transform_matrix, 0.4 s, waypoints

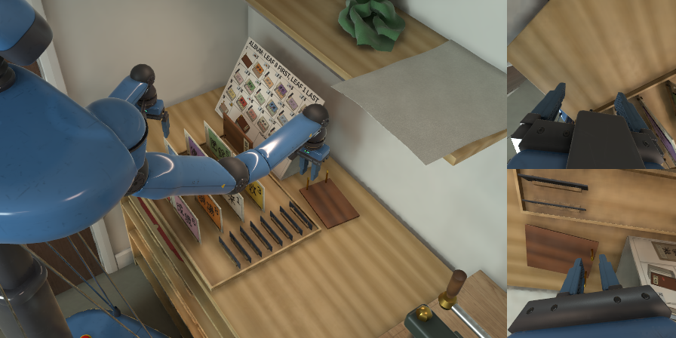R 650 -424 887, 0 0 -100, 20 98 0, 30. L 596 125 873, 0 0 -100, 26 -96 0, 94. Base. Camera -505 -810 2136, 62 31 -72, 46 -89 1
right matrix: -0.980 0.199 -0.003 0.650 0.199 0.980 0.000 -0.424 0.003 -0.001 -1.000 0.887; gripper: 0.030
left matrix: 0.965 0.263 0.001 0.596 0.263 -0.965 -0.001 0.125 0.001 0.002 -1.000 0.873; gripper: 0.094
base: 0.000 0.000 0.000

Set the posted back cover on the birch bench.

right matrix: -0.980 0.199 -0.002 0.650 0.199 0.980 0.000 -0.424 0.002 -0.001 -1.000 0.880
left matrix: 0.965 0.263 0.003 0.597 0.263 -0.965 -0.002 0.125 0.002 0.002 -1.000 0.865
